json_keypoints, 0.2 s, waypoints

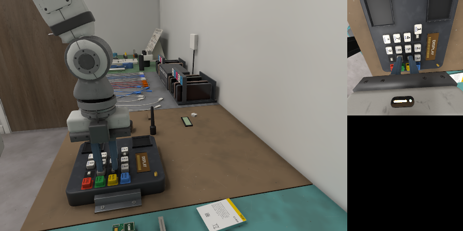R 408 -95 56, 1 0 -100, 97 -23 1, 19. Base. Camera 370 -506 339, 39 83 -40, 90 -43 0
{"arm": {"points": [407.4, -94.6, 176.1, 389.1, -90.1, 56.0, 427.0, -99.0, 56.2]}, "base": [0.0, 0.0, 0.000]}

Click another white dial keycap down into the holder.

{"arm": {"points": [406.2, -94.7, 162.0, 388.1, -89.9, 41.9, 425.9, -98.9, 42.1]}, "base": [0.1, 0.0, 0.000]}
